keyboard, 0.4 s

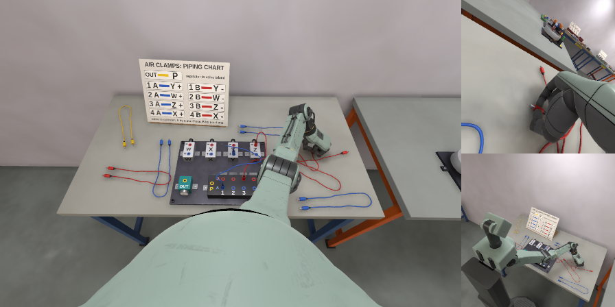R 390 808 556, -1 100 0, 95 0 -30, 2, tips 22 40 129, 24 68 132, 8 54 76, -14 52 67. Base. Head 0 56. Camera 811, 0 83 56, 100 0 0

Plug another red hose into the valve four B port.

> z8 thumb 0 -7 0 index -1 9 0 middle 0 0 2 ring 0 -1 3
